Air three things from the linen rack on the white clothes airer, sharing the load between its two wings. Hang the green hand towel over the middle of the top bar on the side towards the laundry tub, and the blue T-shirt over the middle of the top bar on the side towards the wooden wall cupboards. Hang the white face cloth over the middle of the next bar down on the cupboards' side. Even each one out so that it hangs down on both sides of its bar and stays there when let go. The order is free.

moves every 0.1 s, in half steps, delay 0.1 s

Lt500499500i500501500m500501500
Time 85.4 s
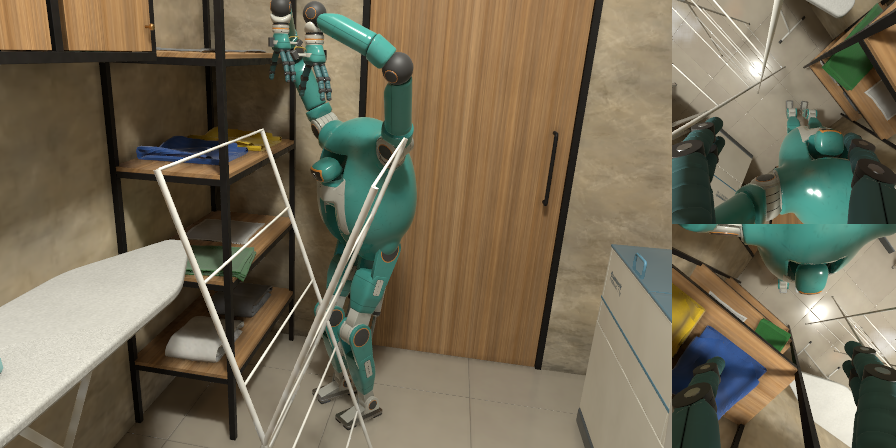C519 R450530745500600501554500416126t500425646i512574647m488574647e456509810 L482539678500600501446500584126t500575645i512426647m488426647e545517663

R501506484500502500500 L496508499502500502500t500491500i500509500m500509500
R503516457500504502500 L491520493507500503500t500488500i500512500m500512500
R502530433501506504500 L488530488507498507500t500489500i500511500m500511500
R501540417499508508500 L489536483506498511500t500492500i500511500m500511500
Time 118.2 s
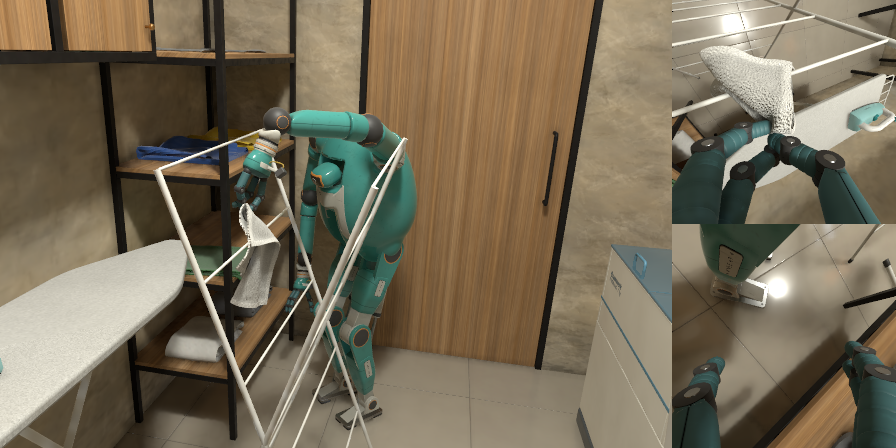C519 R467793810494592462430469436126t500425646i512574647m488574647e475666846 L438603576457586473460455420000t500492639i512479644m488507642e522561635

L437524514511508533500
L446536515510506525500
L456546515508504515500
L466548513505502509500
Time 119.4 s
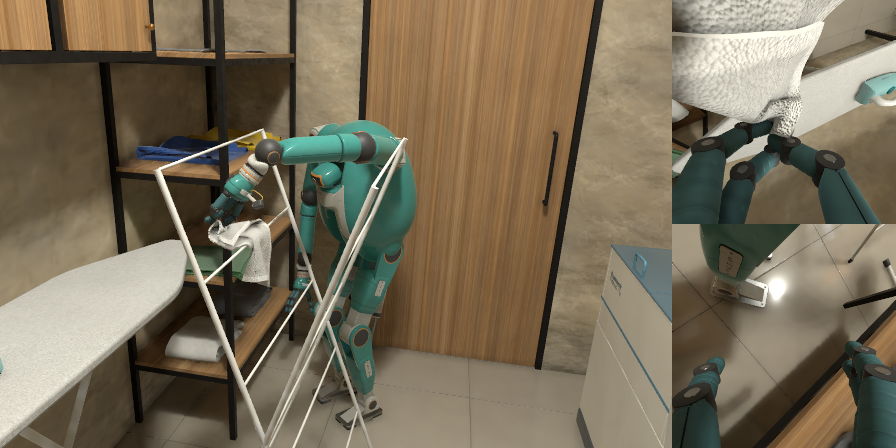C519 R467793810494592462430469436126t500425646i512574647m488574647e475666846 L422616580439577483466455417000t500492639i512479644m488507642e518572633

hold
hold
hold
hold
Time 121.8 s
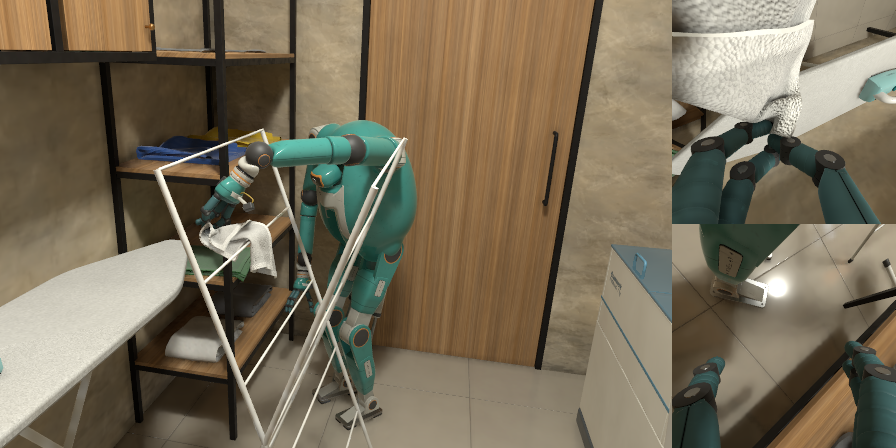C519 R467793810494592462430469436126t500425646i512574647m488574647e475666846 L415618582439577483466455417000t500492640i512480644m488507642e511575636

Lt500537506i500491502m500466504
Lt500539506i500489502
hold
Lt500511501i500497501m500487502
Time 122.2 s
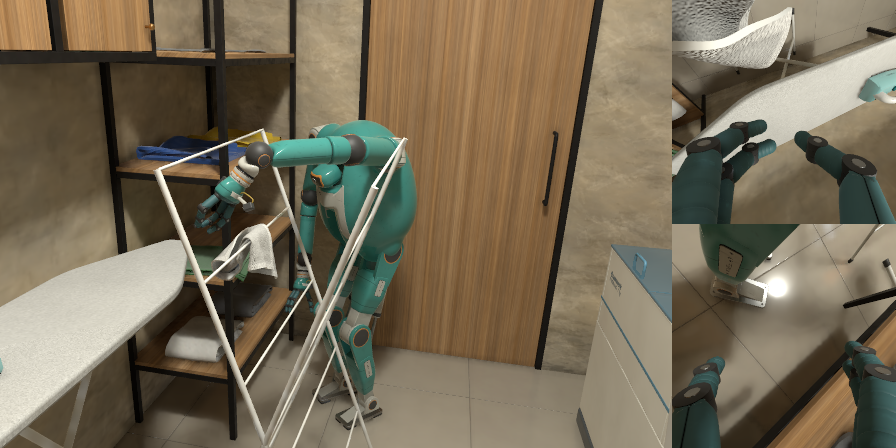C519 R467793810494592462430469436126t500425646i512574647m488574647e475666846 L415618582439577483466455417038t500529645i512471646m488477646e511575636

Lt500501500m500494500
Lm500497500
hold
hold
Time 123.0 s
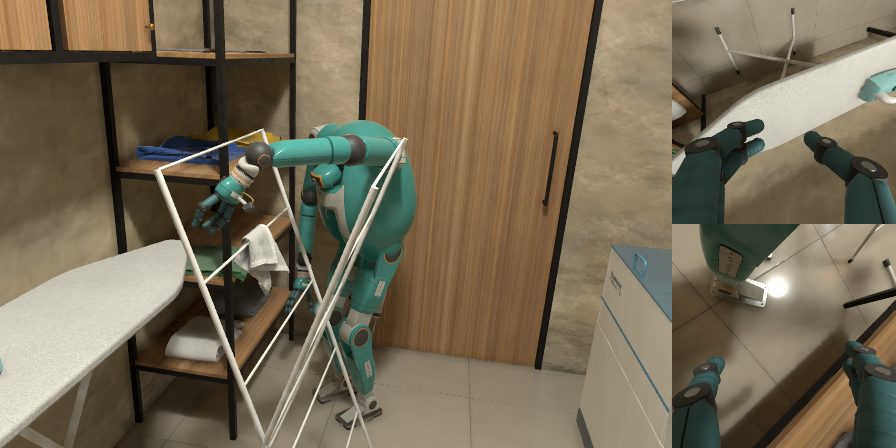C519 R467793810494592462430469436126t500425646i512574647m488574647e475666846 L415618582439577483466455417043t500531645i512471647m488471647e511575636

hold
hold
hold
hold
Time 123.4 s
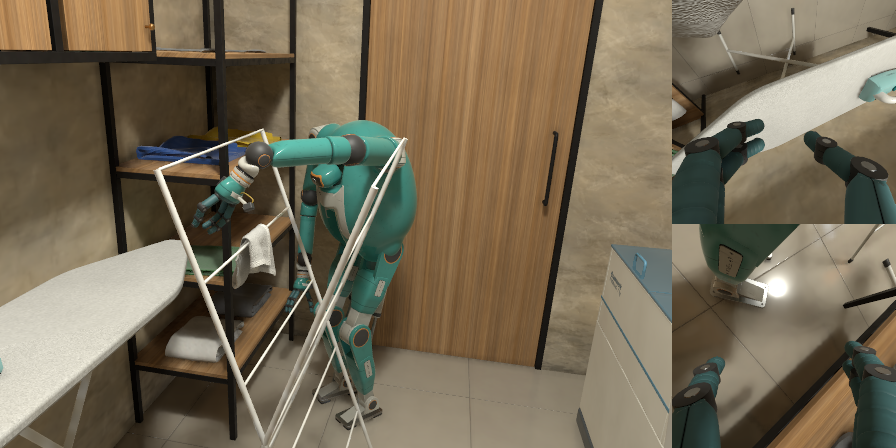C519 R467793810494592462430469436126t500425646i512574647m488574647e475666846 L415618582439577483466455417043t500531645i512471647m488471647e511575636

hold
hold
hold
hold
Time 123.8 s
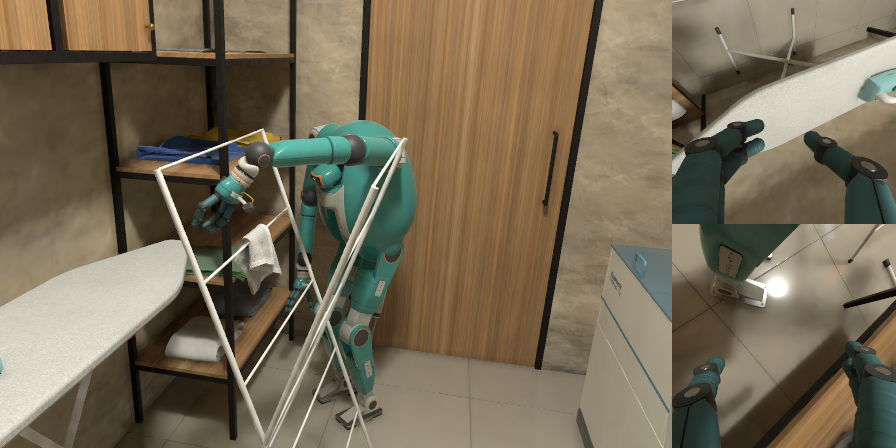C519 R467793810494592462430469436126t500425646i512574647m488574647e475666846 L415618582439577483466455417043t500531645i512471647m488471647e511575636

hold
hold
hold
hold
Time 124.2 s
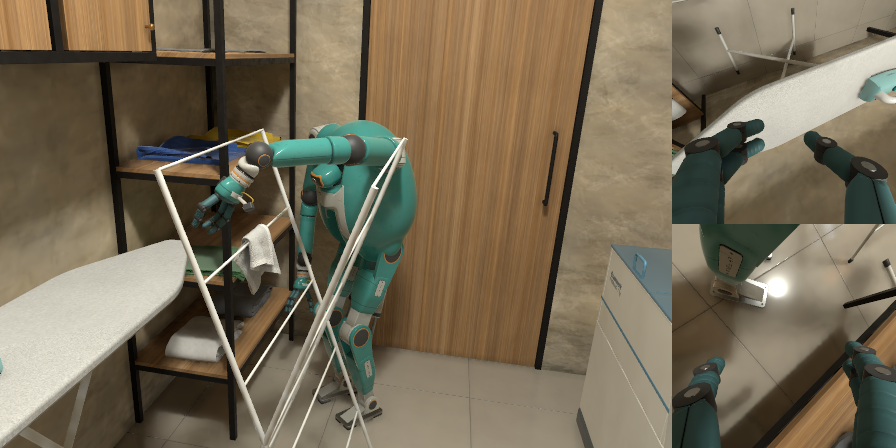C519 R467793810494592462430469436126t500425646i512574647m488574647e475666846 L415618582439577483466455417043t500531645i512471647m488471647e511575636

hold
hold
hold
hold
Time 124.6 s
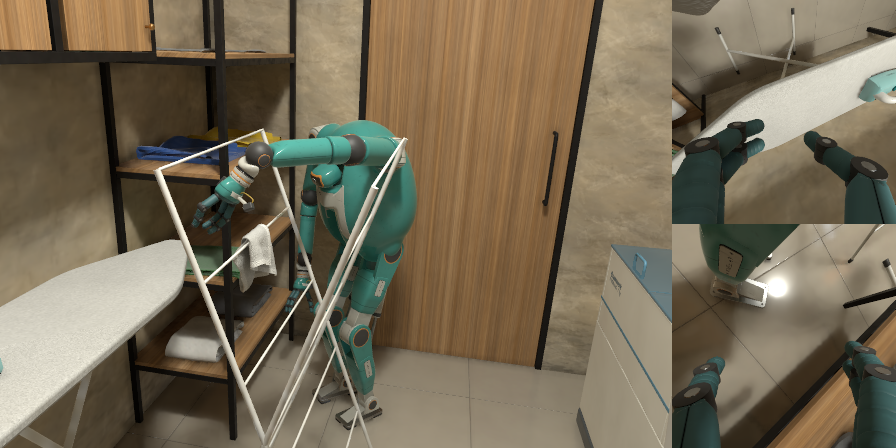C519 R467793810494592462430469436126t500425646i512574647m488574647e475666846 L415618582439577483466455417043t500531645i512471647m488471647e511575636

hold
hold
hold
hold
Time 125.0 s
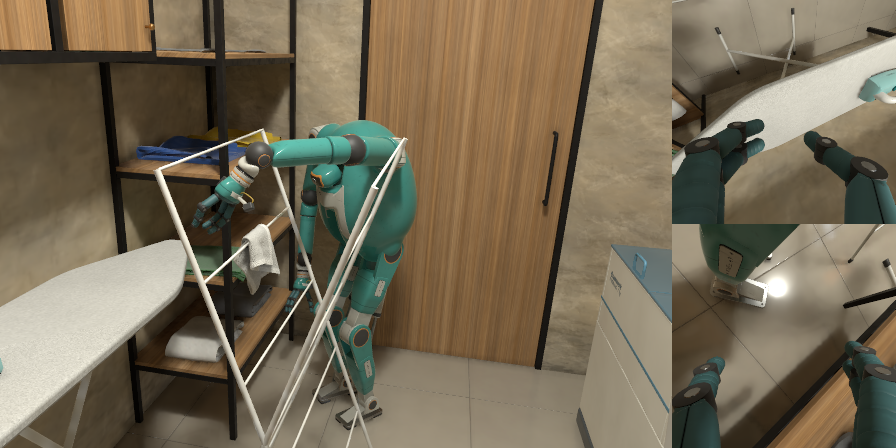C519 R467793810494592462430469436126t500425646i512574647m488574647e475666846 L415618582439577483466455417043t500531645i512471647m488471647e511575636

hold
hold
hold
hold
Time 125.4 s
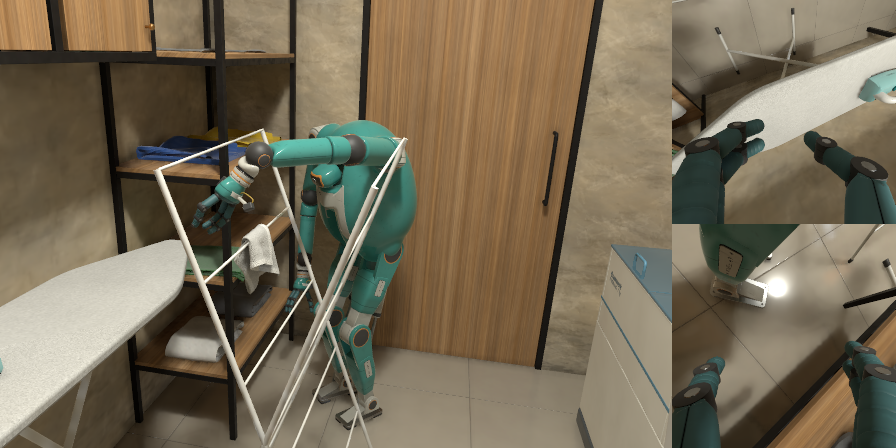C519 R467793810494592462430469436126t500425646i512574647m488574647e475666846 L415618582439577483466455417043t500531645i512471647m488471647e511575636

hold
L519480495506496499500t500502500i500498500m500497500
L541458492512494500500t500511500i500489500m500489500
L560442493516492498500t500513500i500487500m500486500
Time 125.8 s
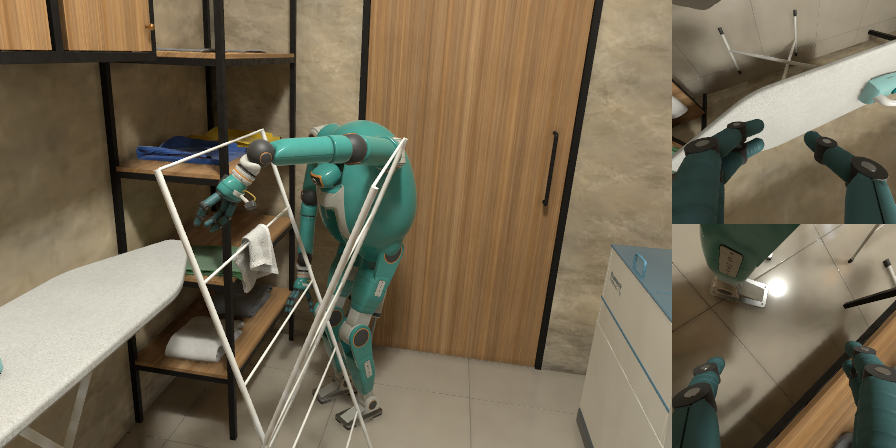C519 R467793810495592462430469436126t500425646i512574647m488574647e475666846 L418615581439578484467458415045t500531645i512470647m488470647e512574636

L570440497517490489500t500511500m500489500
L579440502513490482500
L586442507510490476500
L586440517508492472500
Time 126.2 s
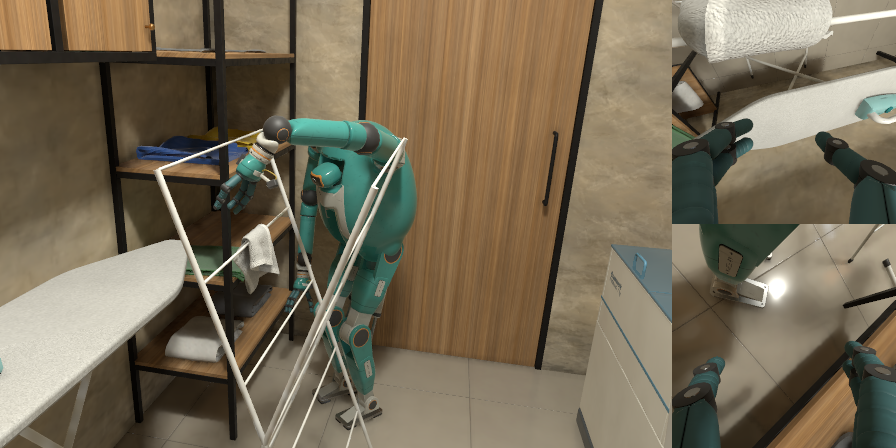C519 R467793810494592462430469436126t500425646i512574647m488574647e475666846 L437601581450586489471471409069t500544645i512458647m488458647e523563634

L579436526505494469500e519444517
L567434542503494469500
L558434558504494471500
L550442571502496475500
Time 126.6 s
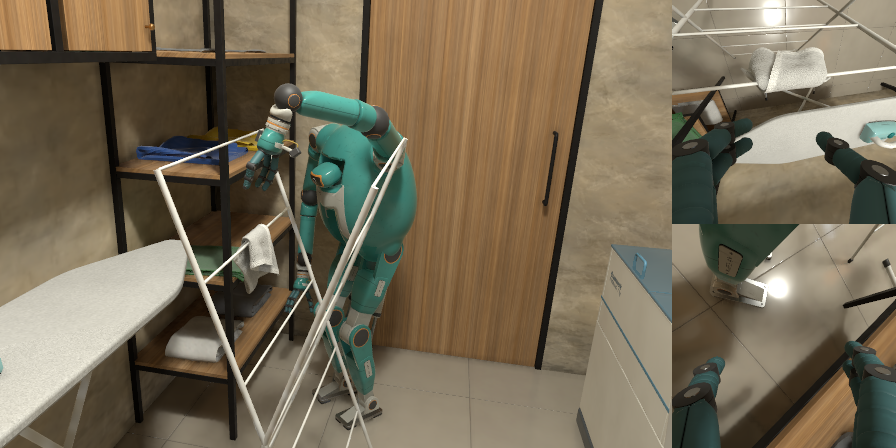C519 R467793810494592462430469436126t500425646i512574647m488574647e475666846 L452587590470595490470481407069t500544645i512458647m488457647e528552638

L543446578501500480500
L538452585501500484500
L538460589502500488500
L542466591503502491500
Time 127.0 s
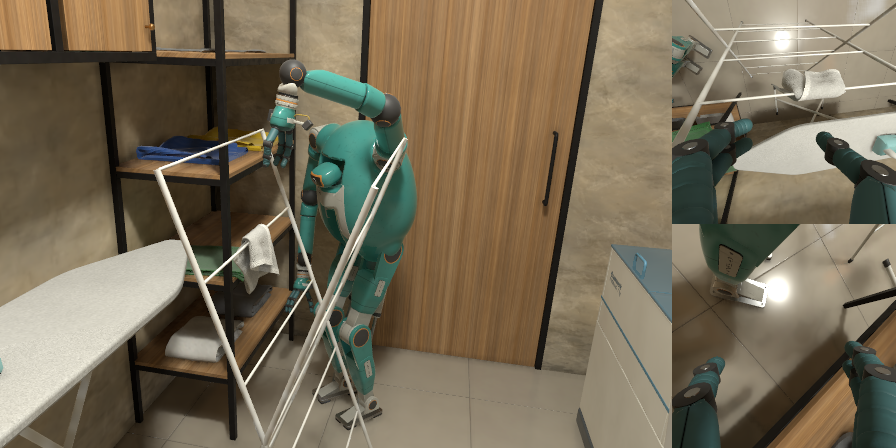C519 R467793810494592462430469436126t500425646i512574647m488574647e475666846 L460577605480598490469484406070t500544645i512458647m488457647e535545639

L547474592503504493500
L553482591
L556490588506504499500e563498500
L560498588508504499500e565502502
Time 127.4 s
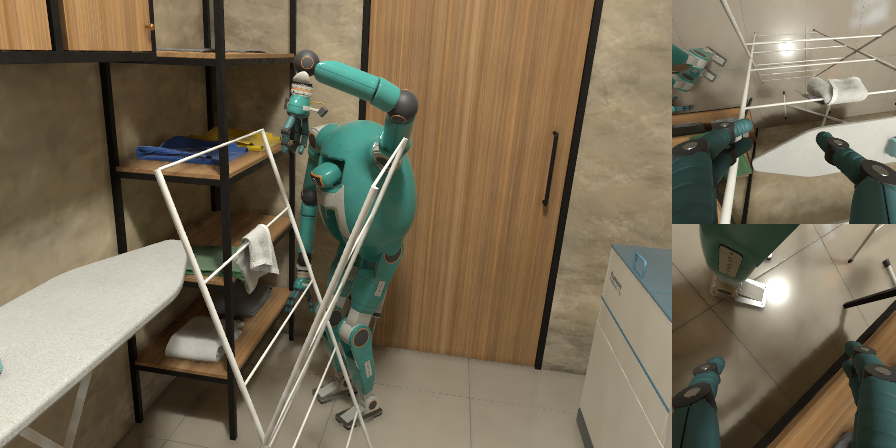C519 R467793810494592462430469436126t500425646i512574647m488574647e475666846 L473572628484598492466487407070t500544645i512458647m488457647e551542640

L558504588508504499500e559508501
L544510590508504499500e545508501
L525510593
L488510593506502499500
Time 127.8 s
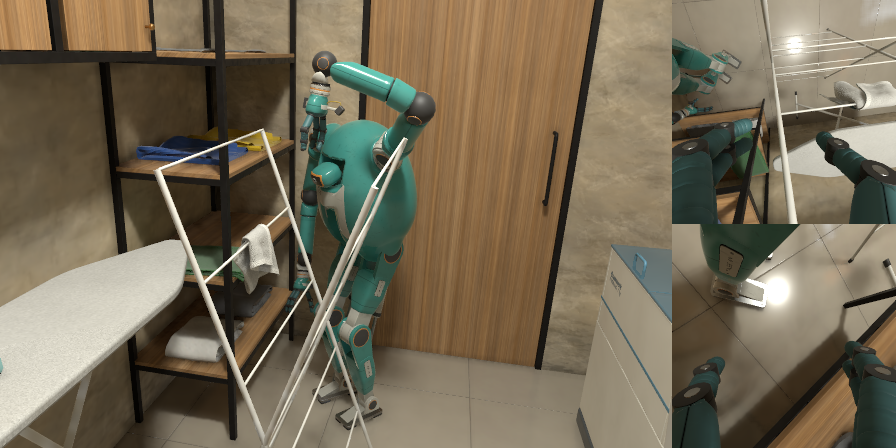C519 R467793810494592462430469436126t500425646i512574647m488574647e475666845 L482573645484599496464491407070t500544645i512458647m488457647e560544640

L455512590506502499500
L436510585
L435510575504500501500e438468520
L458506545
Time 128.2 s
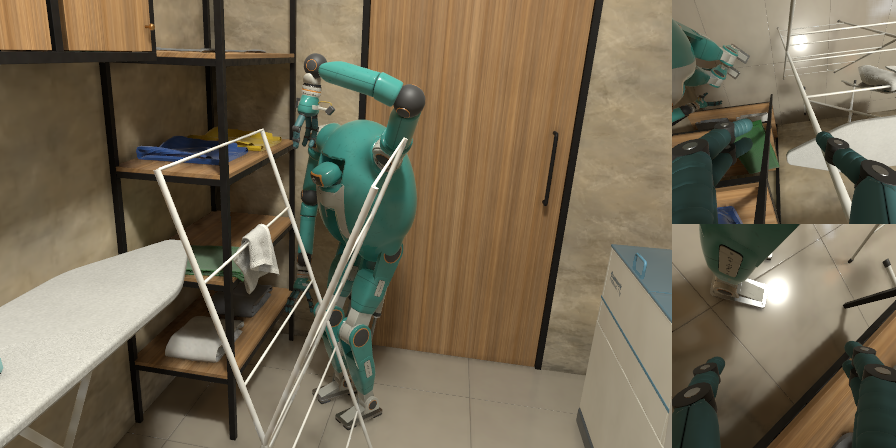C519 R467793810495592462430469436126t500425646i512574647m488574647e475666845 L471576666484599499464493407070t500544645i512458647m488457647e549537644

L486502514
hold
L502500498
hold
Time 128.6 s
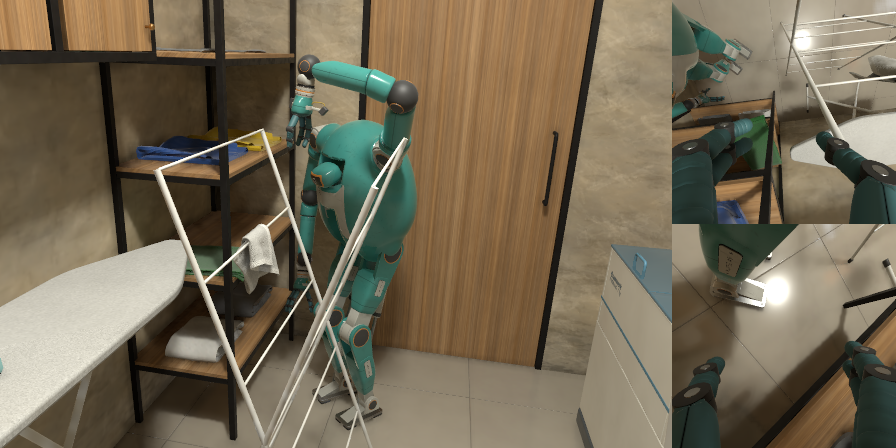C519 R467793810494592462430469436126t500425646i512574647m488574647e475666846 L469576668483599500464494407070t500544645i512458647m488457647e548536644

hold
L471506533
L441512566
L428516582500502502500
L428516582503500504500e429476535
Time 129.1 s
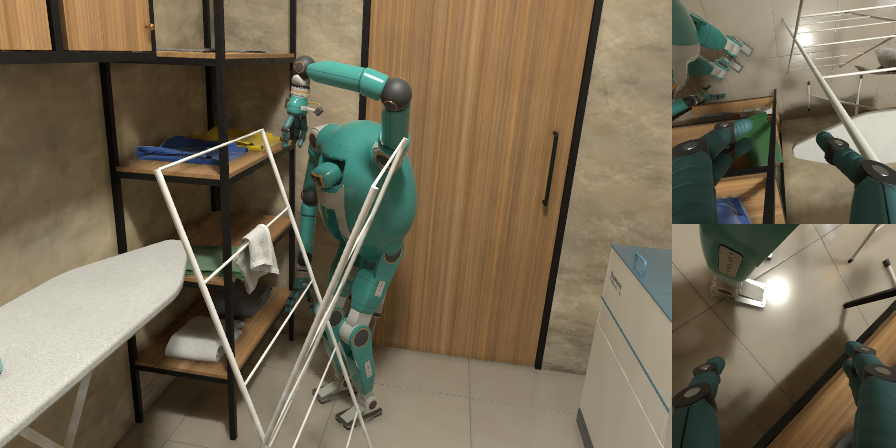C519 R467793810495592462430469436126t500425646i512574647m488574647e475666846 L461578677483599500464494407070t500544645i512458647m488457647e536533649

L433516579e428478542
L436516581505500503500e432484541
L434522581505500505500
L436516583505498507500
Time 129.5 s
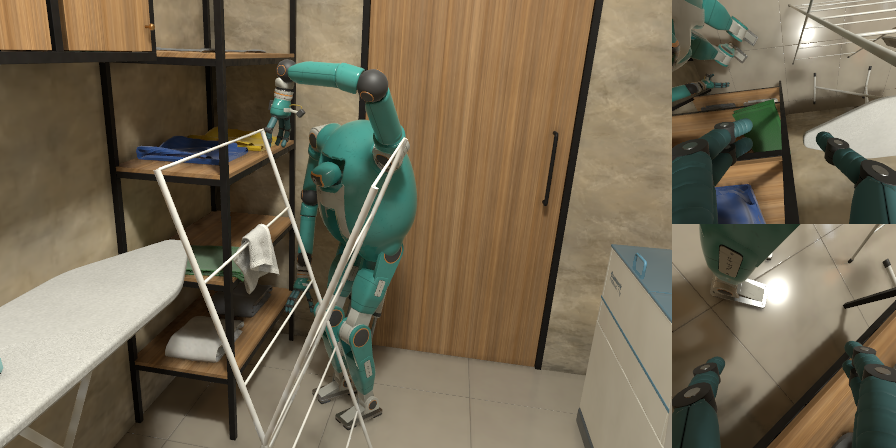C519 R467793810495592462430469436126t500425646i512574647m488574647e475666845 L447582694482598502464495407070t500544645i512458647m488457647e521529658

L438520583505498505500
L440520584505500505500
L440520584505500507500
L440522584505498507500
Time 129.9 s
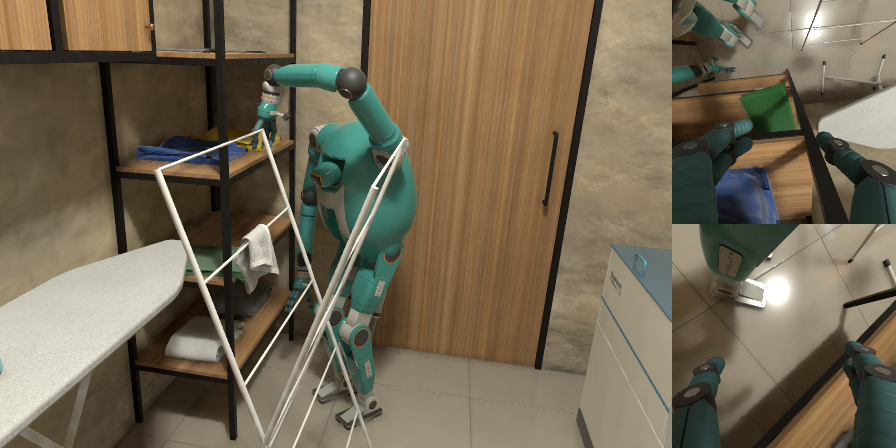C519 R467793810494592462430469436126t500425646i512574647m488574647e475666845 L435585711478598505465497406070t500544645i512458647m488457647e509529666

L438522581507496509500
L433524579508498511500e446512559
L431524576508498511500
L431524574508496511500
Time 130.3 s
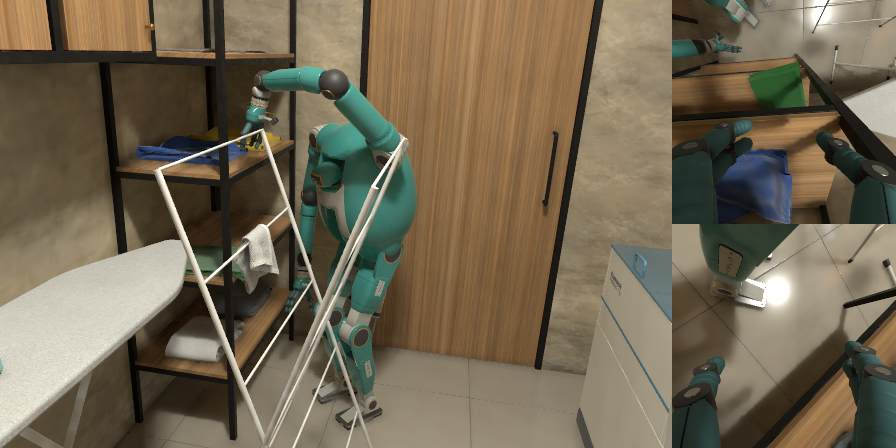C519 R467793810495592462430469436126t500425646i512574647m488574647e475666845 L419591731472595509467499406070t500544645i512458647m488457647e494532682

L429520574508496513500
L429518574508496513500
L431514576510494515500
L431512578511494517500
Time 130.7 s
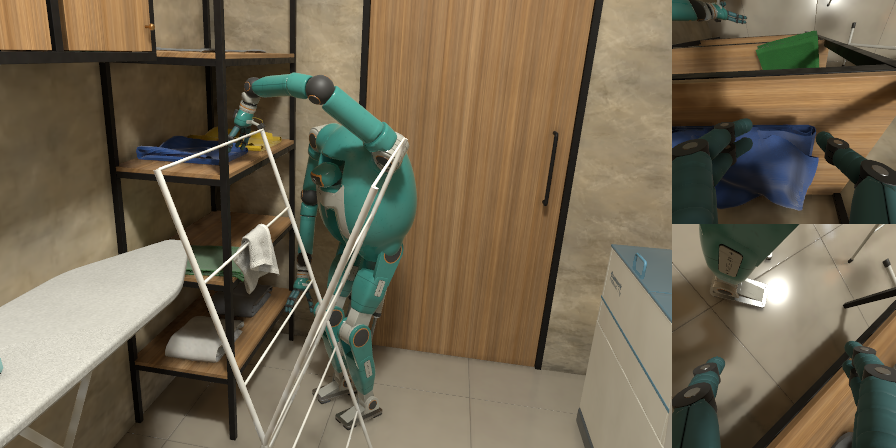C519 R467793810494592462430469436126t500425646i512574647m488574647e475666845 L403595747463592514470502405070t500544645i512458647m488457647e484539697

L433510577511494517500
L439508574510496515500
L445508565510496515500
L454506558508496515500
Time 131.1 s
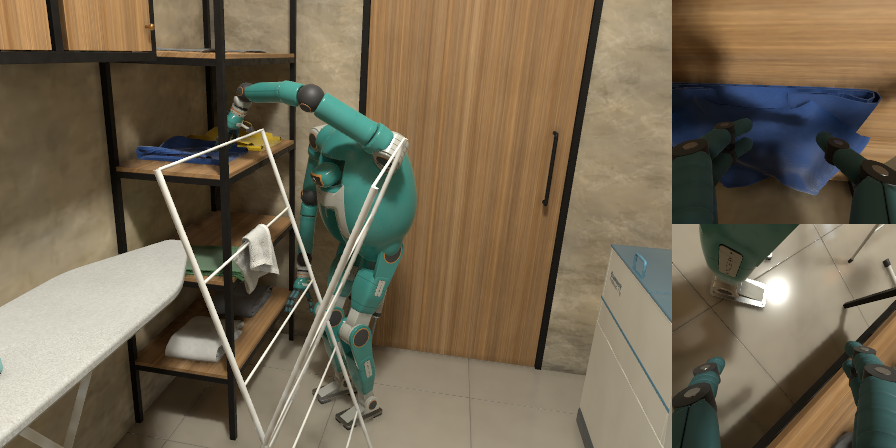C519 R467793810495592462430469436126t500425646i512574647m488574647e475666845 L389597764453586519473507404070t500544645i512458647m488457647e477548711

L465506546508496511500
L473504537507496509500
L483504521
hold
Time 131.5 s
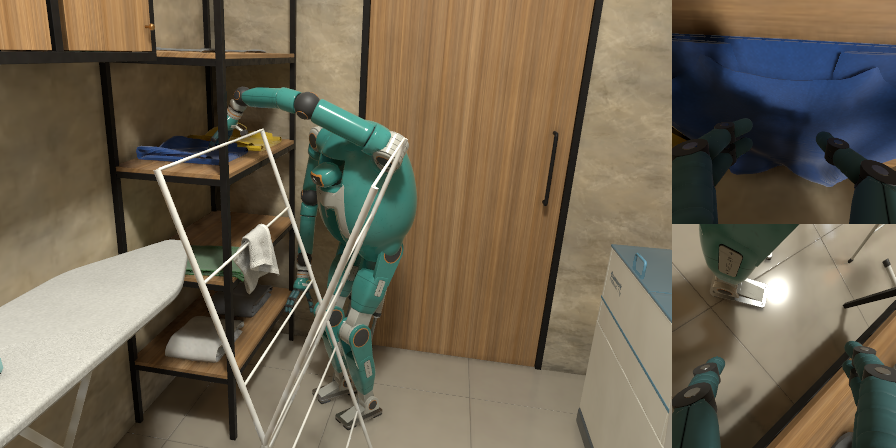C519 R467793810494592462430469436126t500425646i512574647m488574647e475666845 L382598773447582522476510404070t500544645i512458647m488457647e476553720

hold
hold
hold
hold
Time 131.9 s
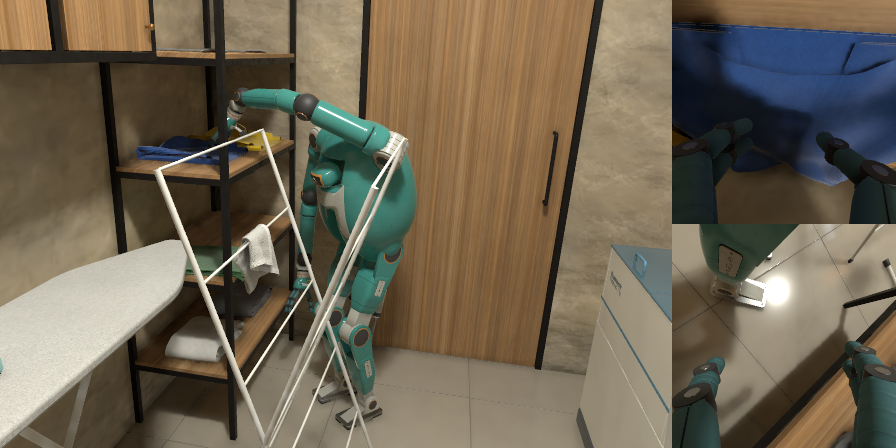C519 R467793810494592462430469436126t500425646i512574647m488574647e475666845 L382598773446581522476510404070t500544645i512458647m488457647e476553720

L500504500
L500508500
L500512498
L500512500
L500512500
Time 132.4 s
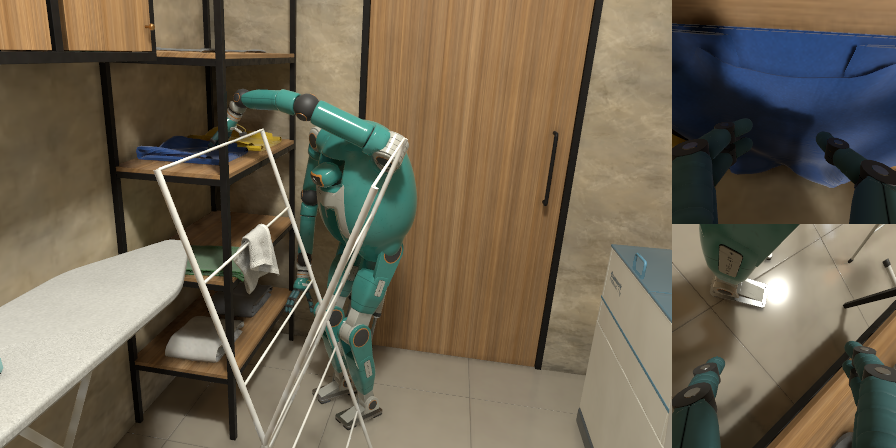C519 R467793810495592462430469436126t500425646i512574647m488574647e475666845 L382600773446581522476510404070t500544645i512458647m488457647e475554719

L500512500
L500512500
L500510500
L500510500
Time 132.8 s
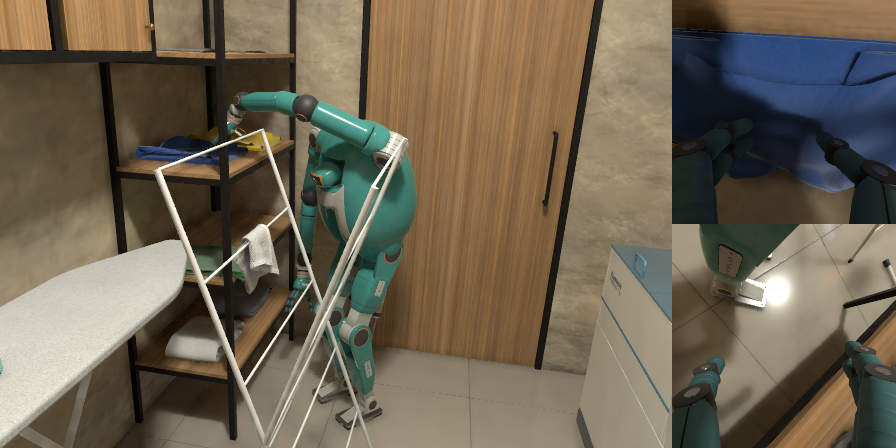C519 R467793810494592462430469436126t500425646i512574647m488574647e475666845 L382602773446581522476510404070t500544645i512458647m488457647e475554718

L500512500
L500512500
L500512498
L500512498
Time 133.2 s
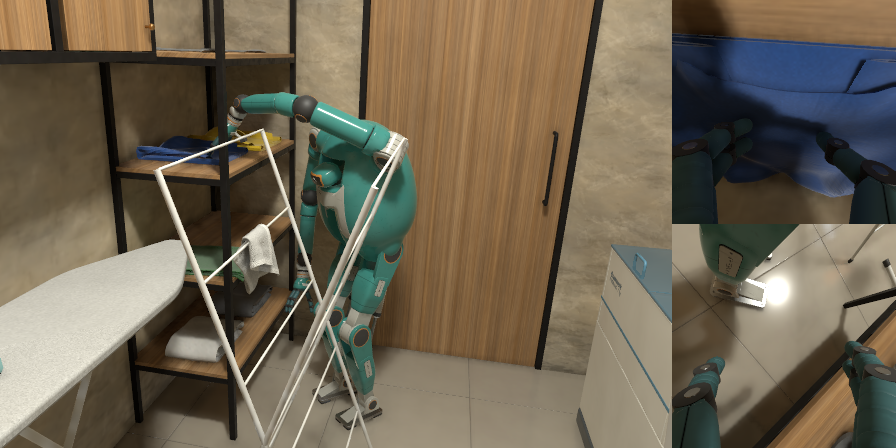C519 R467793810494592462430469436126t500425646i512574647m488574647e475666845 L382605773446581522476510404070t500544645i512458647m488457647e475555718

L500514500500500500500
L500500500
hold
Lt500501501
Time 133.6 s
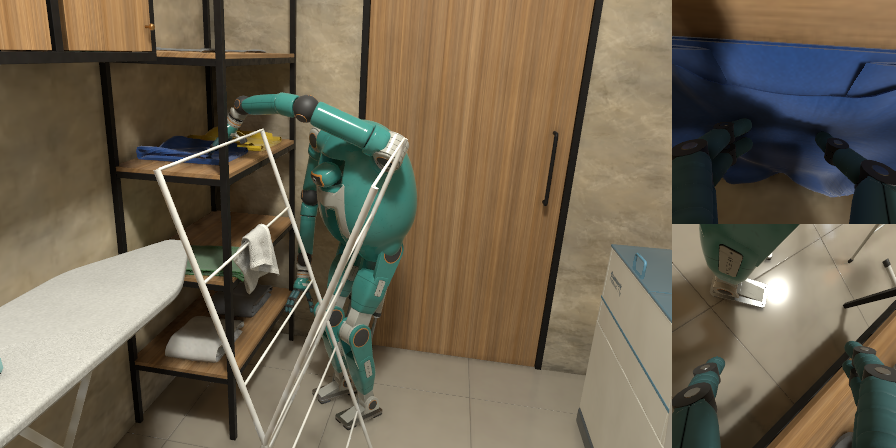C519 R467793810494592462430469436126t500425646i512574647m488574647e475666845 L382605773445581522475509404069t500543645i512457647m488457647e475554718

L500500502
hold
Lt500501500
Lt500497500i500503500m500503500
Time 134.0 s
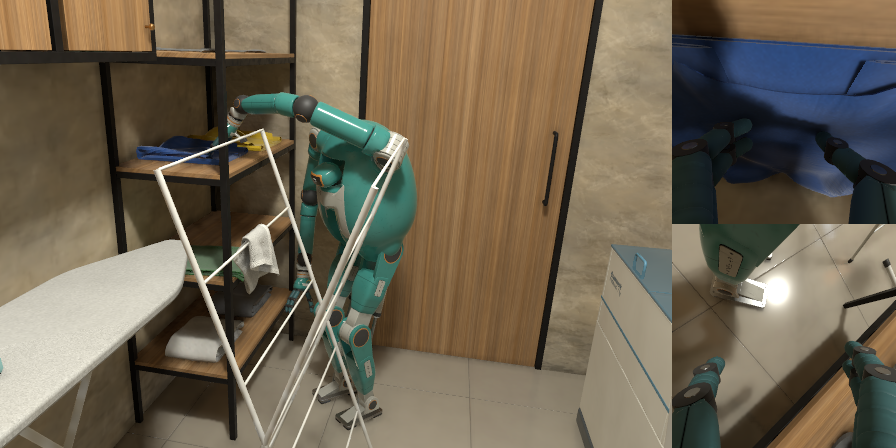C519 R467793810494592462430469436126t500425646i512574647m488574647e475666845 L382604773446581522476510404070t500544646i512457647m488457647e475554718

L500504500t500496500i500505500m500505500
Lt500495500
L500506500t500495500i500505500m500505500
Lt500495500i500505500m500505500
Lt500495500i500505500m500505500
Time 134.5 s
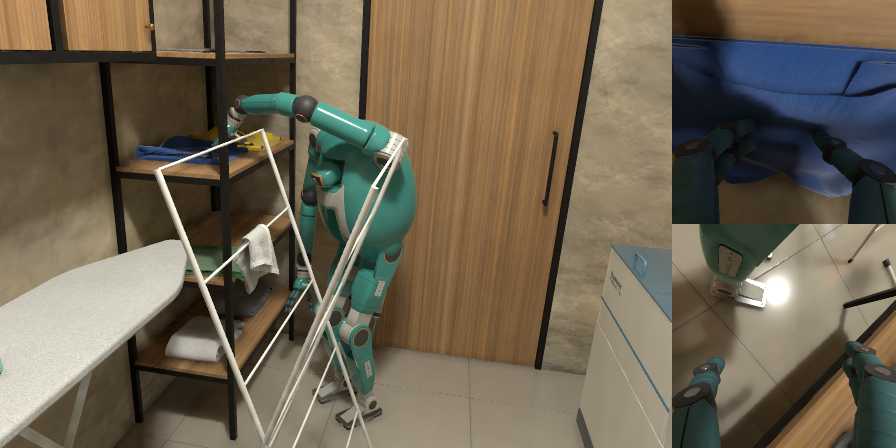C519 R467793810494592462430469436126t500425646i512574647m488574647e475666845 L381605773446581522476509403062t500541646i512462647m488463647e475554718

L501506504t500495500i500505500m500505500
Lt500495500i500506500m500505500
L500506502t500495500m500505500
L500508502t500495500i500506500m500505500
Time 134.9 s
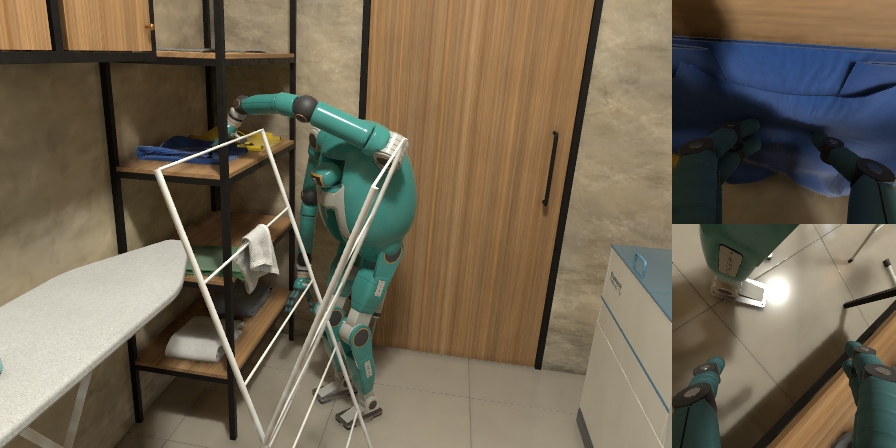C519 R467793810494592462430469436126t500425646i512574647m488574647e475666845 L381605773445581522476509403055t500538646i512466647m488468647e475554718

Lt500495500i500506500m500505500
Lt500494500i500506500m500505500
Li500507500m500505500
Lt500494500i500507499m500505500
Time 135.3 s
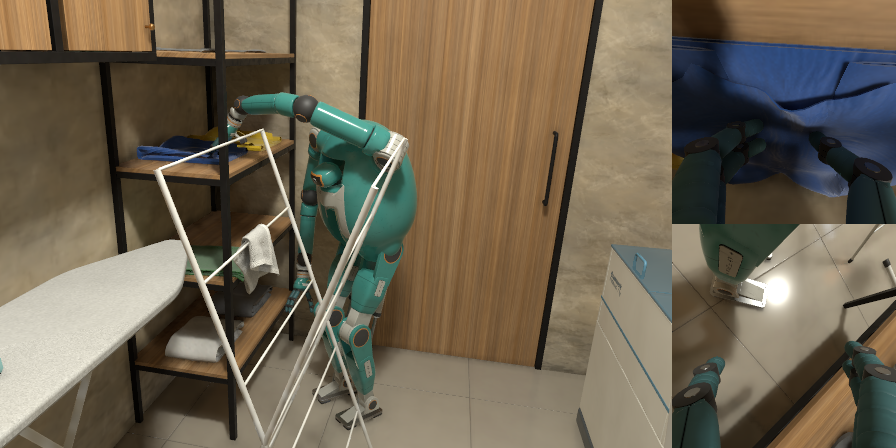C519 R467793810494592462430469436126t500425646i512574647m488574647e475666845 L381605773445581522476509403046t500535646i512470647m488474647e475554718

Lt500494500i500507499m500505500
Lt500494499i500507499m500505500
Lt500494500m500505500
L498506502t500494500i500506500m500505500
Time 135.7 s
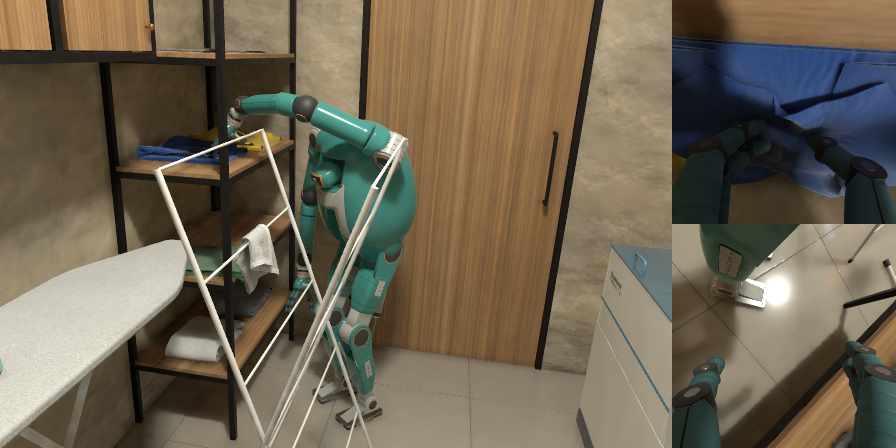C519 R467793810494592462430469436126t500425646i512574647m488574647e475666845 L382605773445581522476509403037t500531646i512475647m488480647e475554718

Lt500494500i500506500m500505500
Lt500494500i500507500m500506500
L500508500t500494500i500508499m500506500
Lt500494500i500508499m500506500
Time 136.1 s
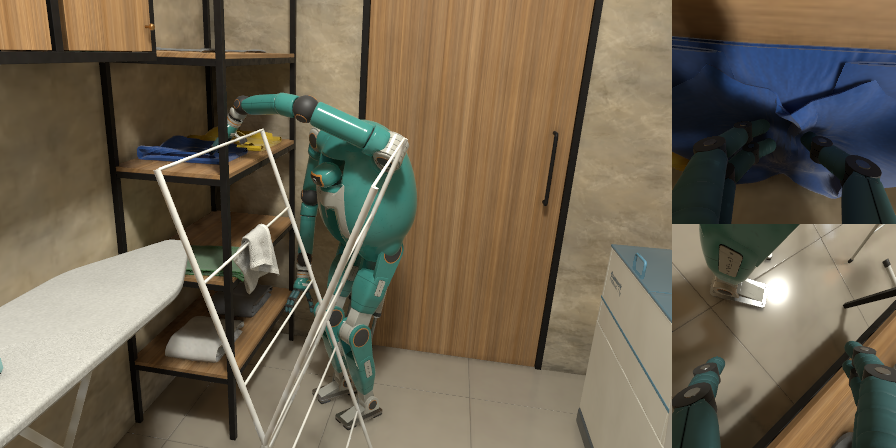C519 R467793810494592462430469436126t500425646i512574647m488574647e475666845 L381605773446581522475510404028t500526646i512477648m488485647e475555718

Lt500494500i500503499m500506500
Lt500493500m500506500
Lt500493500m500506500
Lt500493499m500506499
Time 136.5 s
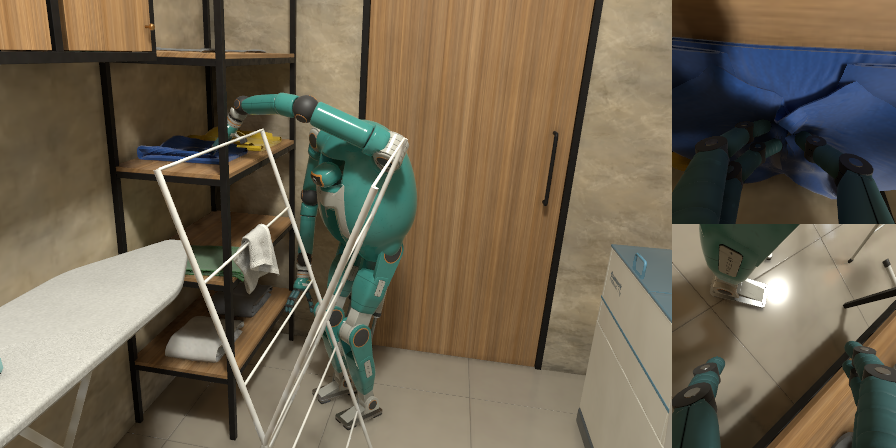C519 R467793810494592462430469436126t500425646i512574647m488574647e475666845 L382605773446581522475510404018t500519646i512478648m488491647e475555718

Lt500493499i500502499m500506499
Lt500493499m500505499
Lm500504500
Lt500494500i500501500
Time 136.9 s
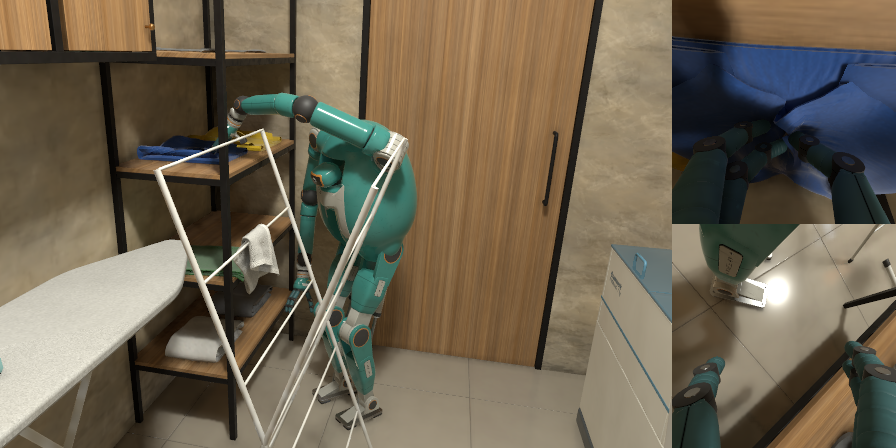C519 R467793810494592462430469436126t500425646i512574647m488574647e475666845 L381605773446581522476510404008t500512646i512477647m488497647e475555718

L500506500t500494500
L500508500t500493499
Lt500487494i500510498m500511495
Lt500476485i500520493m500521488
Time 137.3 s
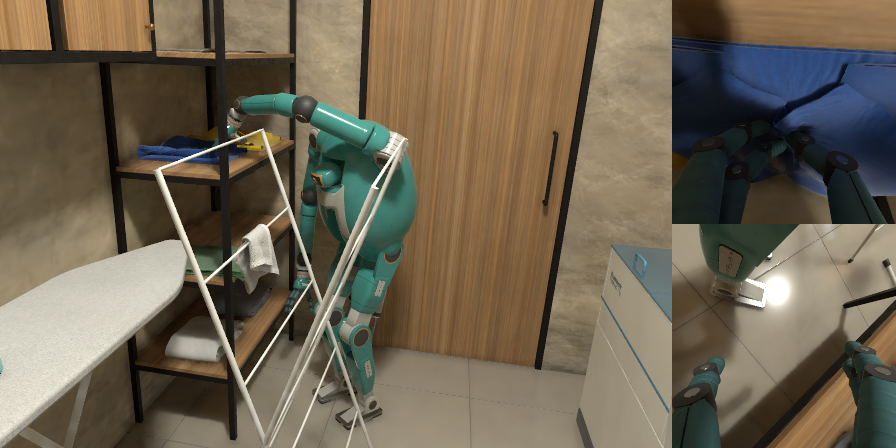C519 R467793810494592462430469436126t500425646i512574647m488574647e475666845 L381605773446581522476510404006t500509647i512477647m488496648e475555718

Lt500467476i500529488m500530481
Lt500469478i500525490m500529482
Lt500472480i500516493
Lt500472481
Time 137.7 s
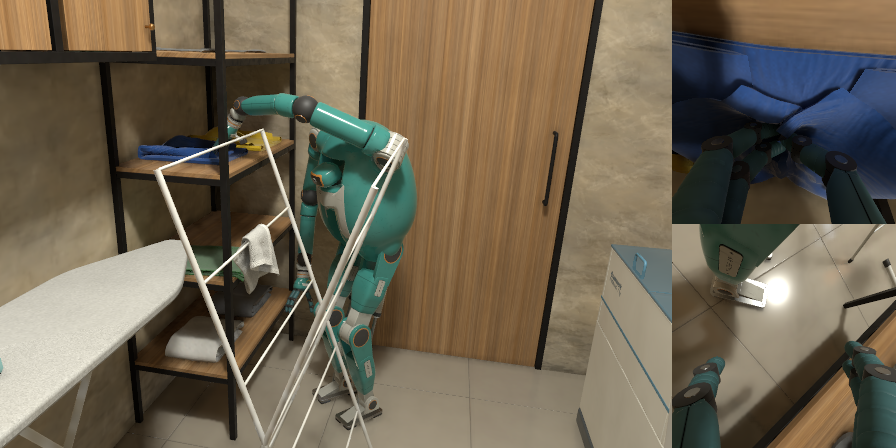C519 R467793810494592462430469436126t500425646i512574647m488574647e475666845 L382606773446581522476510404000t500504644i512489643m488496648e474555718

hold
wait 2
L494478501498498502500
L492452501496498503500
L508436499502502498500
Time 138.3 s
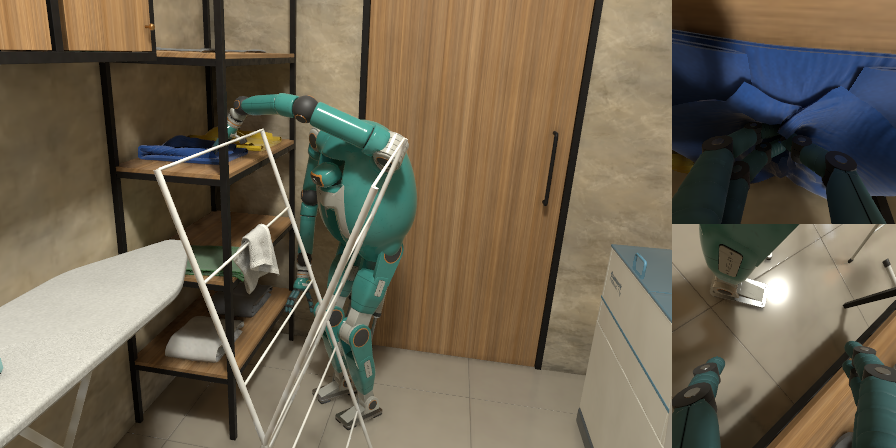C519 R467793810495592462430469436126t500425646i512574647m488574647e475666845 L381604773445581521476509403000t500504644i512490643m488496648e475555719

L531436493509508495500
L559452487519512489500
L576470484524516486500
L586474482524516486500
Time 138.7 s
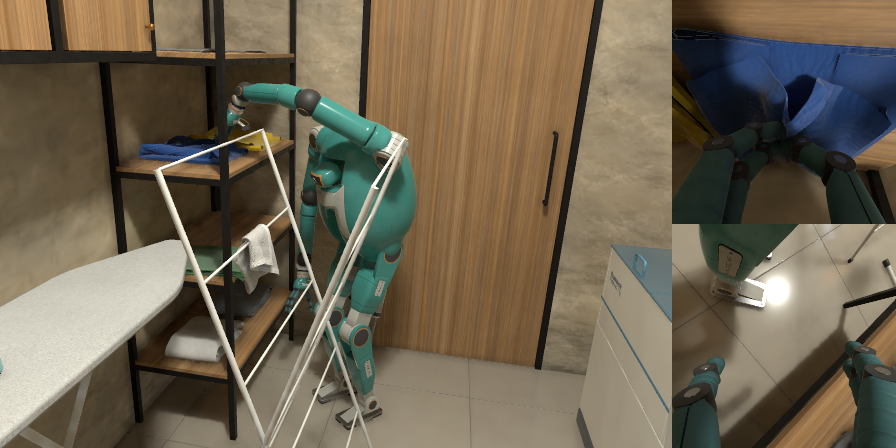C519 R467793810494592462430469436126t500425646i512574647m488574647e475666845 L387592772450581529472516405000t500504644i512490643m488496648e478547712

L590466482522516486500
L590460482521514489500
L588458480521512489500
L586456479519512491500
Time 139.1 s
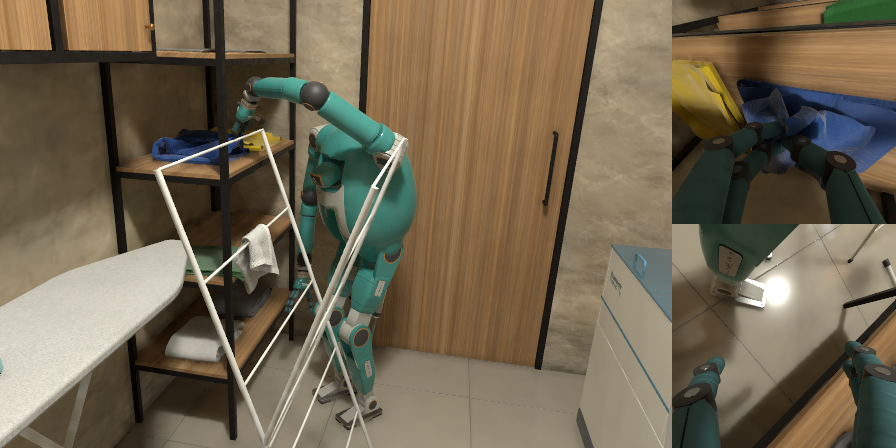C519 R467793810494592462430469436126t500425646i512574647m488574647e475666845 L407585769461579547465535413000t500504644i512490643m488496648e484541690

L584454479517512491500
L584452481517510491500
L584452481517508493500
L584450479517508495500
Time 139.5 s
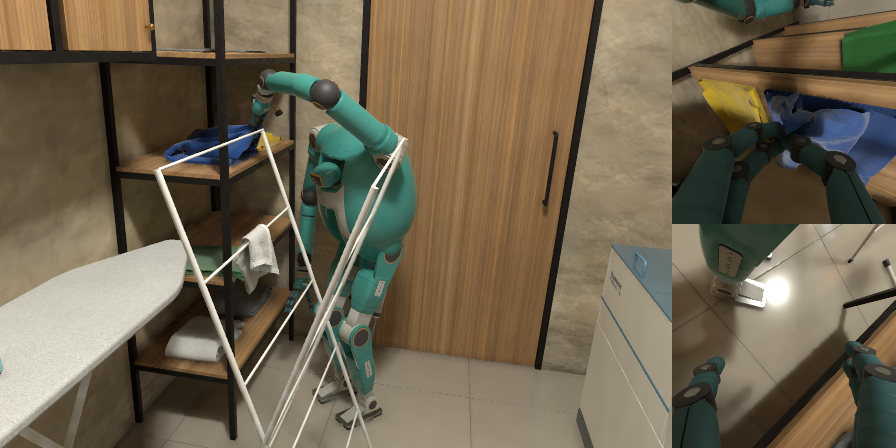C519 R467793810494592462430469436126t500425646i512574647m488574647e475666845 L428573764470573562461550423000t500504644i512490643m488496648e495538670

L582450479517508495500
L577452478517508495500
L572456479515508496500
L562460482514506496500
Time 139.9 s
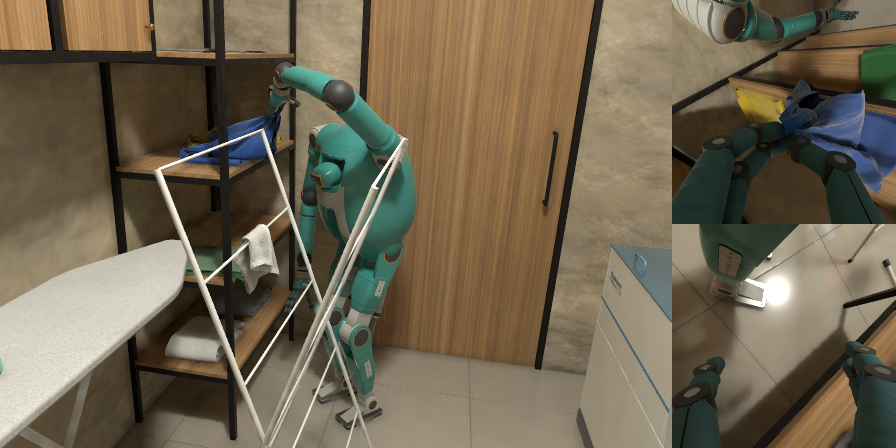C519 R467793810494592462430469436126t500425646i512574647m488574647e475666845 L443563760475566571459559431000t500504644i512490643m488496648e503538661

L552464484514504496500
L542468485512504498500
L533474489510502498500
L517486495506502499500
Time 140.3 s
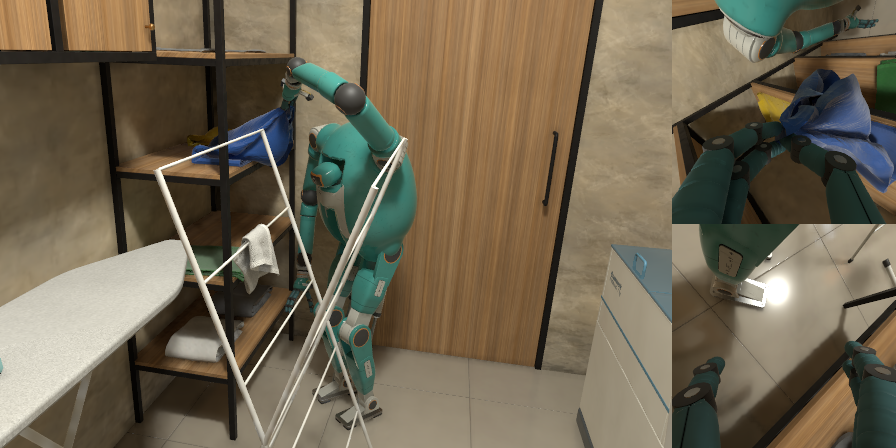C519 R467793810494592462430469436126t500425646i512574647m488574647e475666845 L455555757479559578458567438000t500504644i512490643m488496648e511540653

hold
hold
L500500500
hold
